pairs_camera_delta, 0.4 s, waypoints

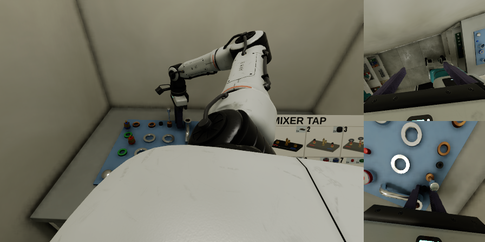R -17 12 793, 0 80 60, -26 -58 77, 32. L -278 151 -183, 0 80 60, 18 -59 79, 128. Base. Head -79 37. Camera 1390, 0 -80 -60

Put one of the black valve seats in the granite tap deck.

R: position x=+0 y=-4 z=-2 rotation rx=+0.0 ry=+0.0 rz=+0.0 grip=-32 | base forward=+0 left=+0 turn_left=+0.0
